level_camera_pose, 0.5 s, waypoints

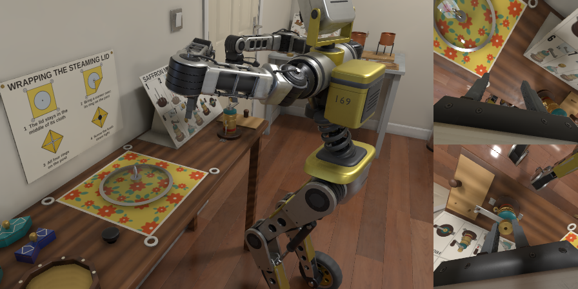R 71 482 1277, 0 100 0, 29 0 -96, 27. L -81 449 1064, -17 98 2, 13 0 99, 66. Base. Camera 645, 1 48 88, 100 -1 0
R518620569500600500529500404027 L480612516483598502513500599066 B500500500

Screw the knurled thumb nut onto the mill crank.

R516621569500600500545500411000
